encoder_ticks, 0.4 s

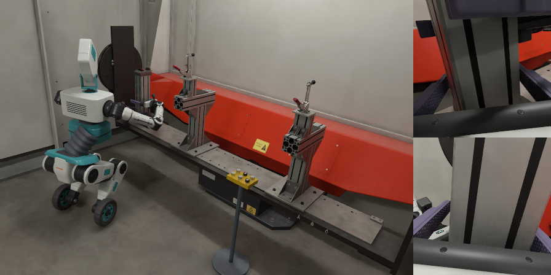R joints 57 32 -50 71 -41 52 -79, 608 -16 223, 20 98 0, 98 -20 1, 128. L joints 53 24 -76 86 -60 -12 -63, 627 -88 128, 67 -74 2, -74 -67 0, 128. Torso joints 39. Base. Camera -1537 -1502 1043, 85 33 -41, 39 -92 7
2691,2407,1483,2861,1583,2641,1151,128,2653,2322,1187,3026,1370,1909,1329,128,39,0,0,2048

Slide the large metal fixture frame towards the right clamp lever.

2683,2415,1488,2900,1585,2641,1148,128,2680,2325,1146,3062,1408,1873,1296,128,39,1,0,2048
